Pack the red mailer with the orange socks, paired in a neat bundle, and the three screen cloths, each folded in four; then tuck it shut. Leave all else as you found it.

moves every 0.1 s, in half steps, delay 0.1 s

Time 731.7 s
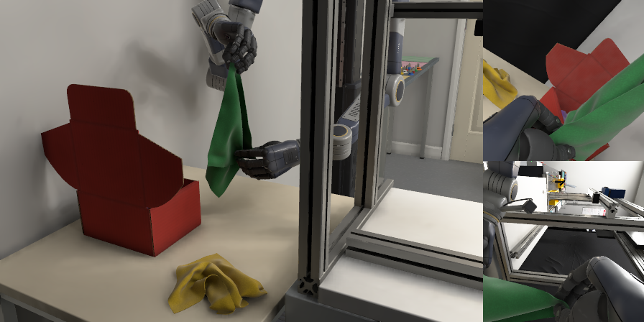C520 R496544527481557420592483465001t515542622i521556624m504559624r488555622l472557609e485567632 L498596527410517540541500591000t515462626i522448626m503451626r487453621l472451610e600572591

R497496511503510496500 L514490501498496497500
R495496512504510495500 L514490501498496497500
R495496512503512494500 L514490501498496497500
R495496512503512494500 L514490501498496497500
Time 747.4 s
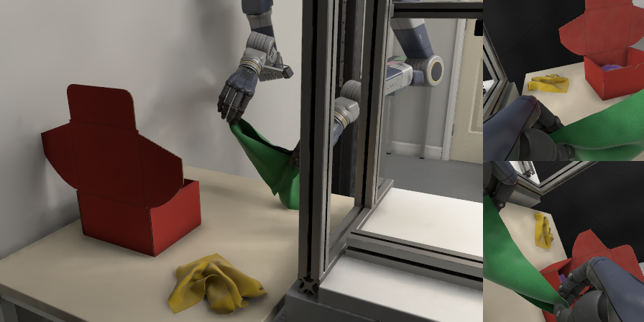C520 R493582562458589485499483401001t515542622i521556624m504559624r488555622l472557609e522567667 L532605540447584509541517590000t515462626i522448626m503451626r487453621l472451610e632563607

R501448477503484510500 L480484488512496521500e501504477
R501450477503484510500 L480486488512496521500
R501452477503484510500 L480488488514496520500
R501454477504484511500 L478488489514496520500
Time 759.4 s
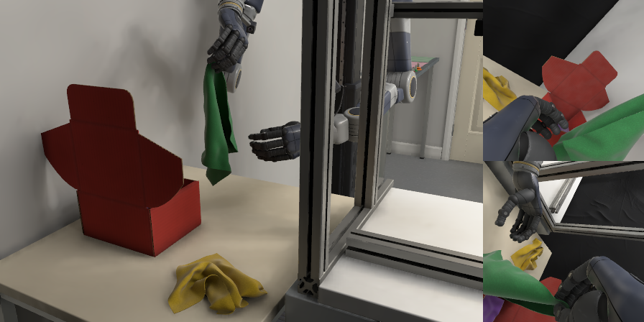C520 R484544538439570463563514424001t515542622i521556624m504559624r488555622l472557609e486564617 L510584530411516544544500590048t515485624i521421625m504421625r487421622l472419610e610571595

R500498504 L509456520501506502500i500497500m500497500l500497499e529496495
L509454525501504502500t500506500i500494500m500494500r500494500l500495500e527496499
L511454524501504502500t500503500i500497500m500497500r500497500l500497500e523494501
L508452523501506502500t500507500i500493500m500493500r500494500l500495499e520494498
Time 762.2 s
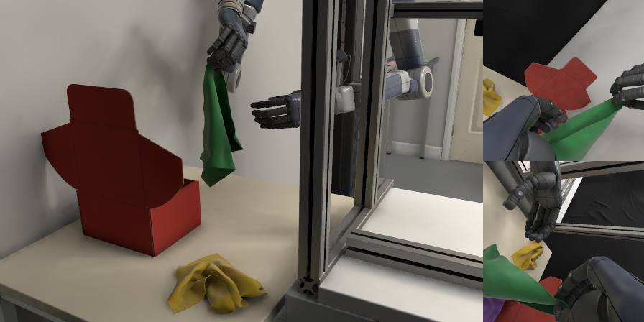C520 R484544538439570463563514424001t515542622i521556624m504559624r488555622l472557609e486564617 L513567537414514549550499587070t515496624i521411625m504410625r487410622l472409608e621569594

hold
hold
hold
hold
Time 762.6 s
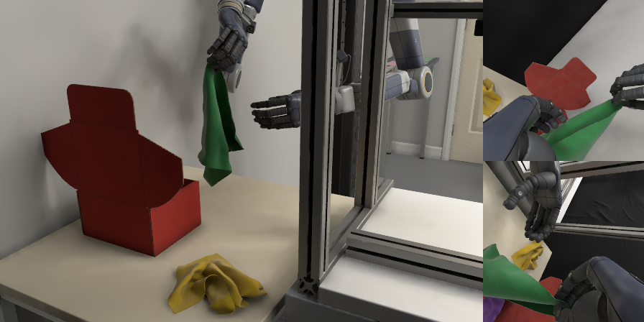C520 R484544538439570463563514424001t515542622i521556624m504559624r488555622l472557609e486564617 L513567537414514549550499587070t515496624i521411625m504410625r487410622l472409608e621569594

hold
hold
hold
hold
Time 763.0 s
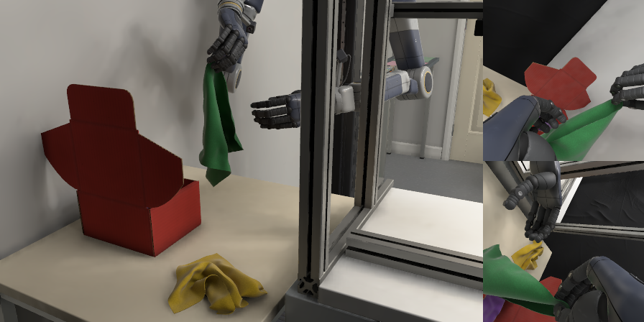C520 R484544538439570463563514424001t515542622i521556624m504559624r488555622l472557609e486564617 L513567537414514549550499587070t515496624i521411625m504410625r487410622l472409608e621569594

hold
hold
hold
hold
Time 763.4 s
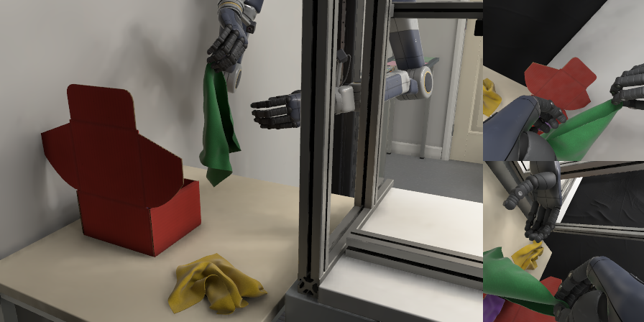C520 R484544538439570463563514424001t515542622i521556624m504559624r488555622l472557609e486564617 L513567537414514549550499587070t515496624i521411625m504410625r487410622l472409608e621569594

hold
hold
hold
hold
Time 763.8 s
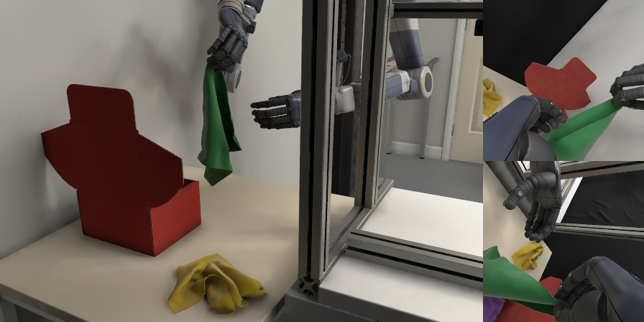C520 R484544538439570463563514424001t515542622i521556624m504559624r488555622l472557609e486564617 L513567537414514549550499587070t515496624i521411625m504410625r487410622l472409608e621569594

hold
hold
hold
hold
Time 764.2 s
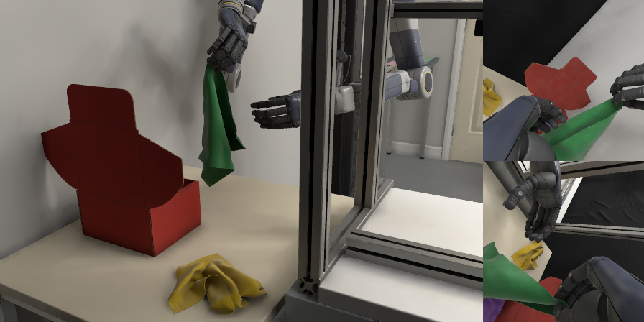C520 R484544538439570463563514424001t515542622i521556624m504559624r488555622l472557609e486564617 L513567537414514549550499587070t515496624i521411625m504410625r487410622l472409608e621569594

hold
hold
hold
hold
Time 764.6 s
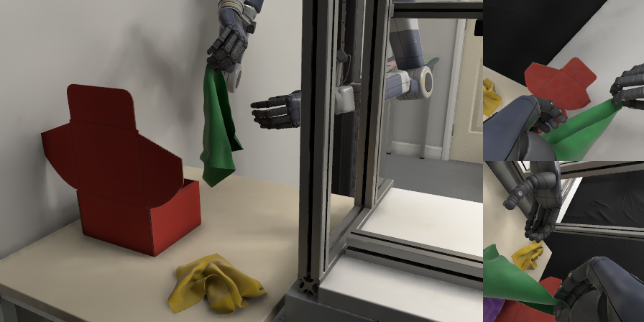C520 R484544538439570463563514424001t515542622i521556624m504559624r488555622l472557609e486564617 L513567537414514549550499587070t515496624i521411625m504410625r487410622l472409608e621569594

hold
hold
hold
hold
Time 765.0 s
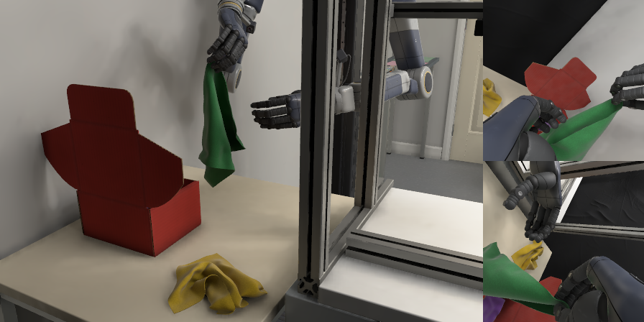C520 R484544538439570463563514424001t515542622i521556624m504559624r488555622l472557609e486564617 L513567537414514549550499587070t515496624i521411625m504410625r487410622l472409608e621569594

hold
hold
hold
hold
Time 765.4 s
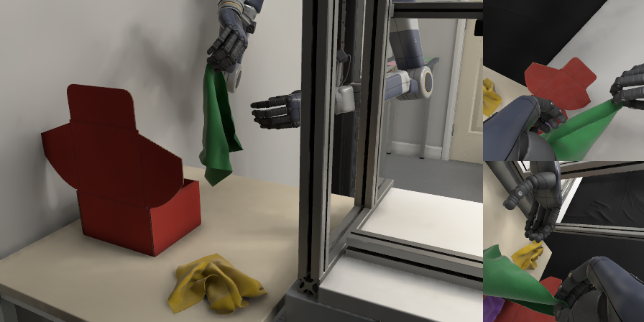C520 R484544538439570463563514424001t515542622i521556624m504559624r488555622l472557609e486564617 L513567537414514549550499587070t515496624i521411625m504410625r487410622l472409608e621569594

hold
hold
hold
hold
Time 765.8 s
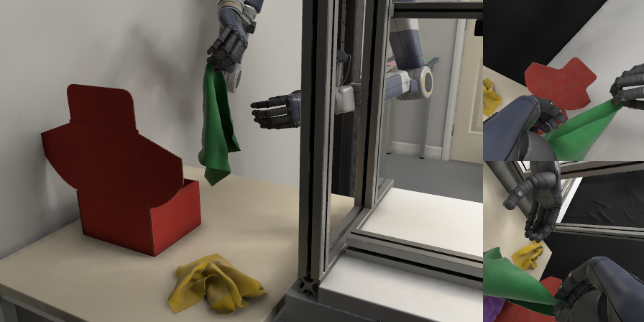C520 R484544538439570463563514424001t515542622i521556624m504559624r488555622l472557609e486564617 L513567537414514549550499587070t515496624i521411625m504410625r487410622l472409608e621569594

hold
hold
hold
hold
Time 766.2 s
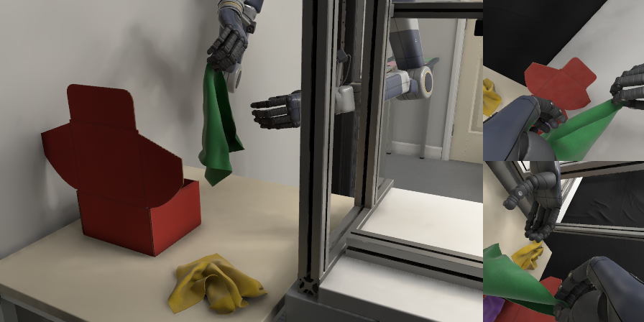C520 R484544538439570463563514424001t515542622i521556624m504559624r488555622l472557609e486564617 L513567537414514549550499587070t515496624i521411625m504410625r487410622l472409608e621569594

hold
hold
hold
hold
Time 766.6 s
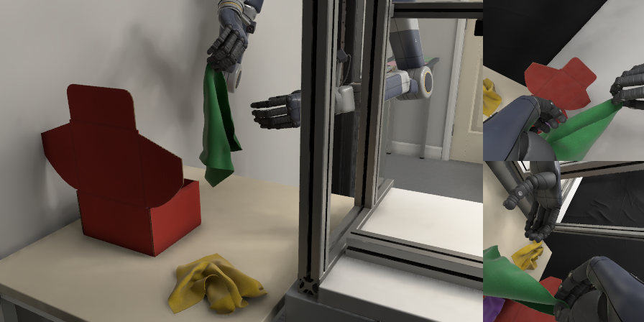C520 R484544538439570463563514424001t515542622i521556624m504559624r488555622l472557609e486564617 L513567537414514549550499587070t515496624i521411625m504410625r487410622l472409608e621569594

hold
hold
hold
hold
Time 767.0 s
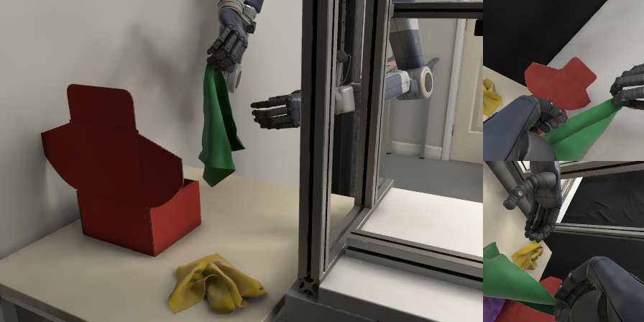C520 R484544538439570463563514424001t515542622i521556624m504559624r488555622l472557609e486564617 L513567537414514549550499587070t515496624i521411625m504410625r487410622l472409608e621569594

hold
hold
hold
hold
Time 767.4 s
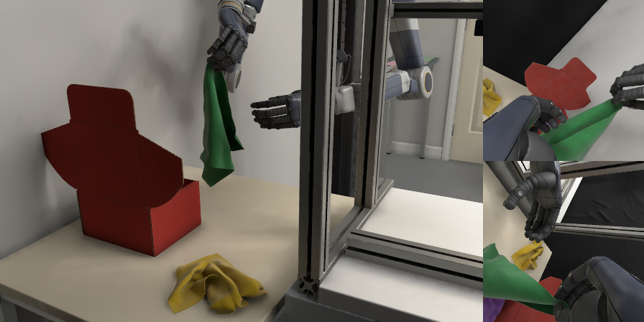C520 R484544538439570463563514424001t515542622i521556624m504559624r488555622l472557609e486564617 L513567537414514549550499587070t515496624i521411625m504410625r487410622l472409608e621569594

hold
hold
hold
hold
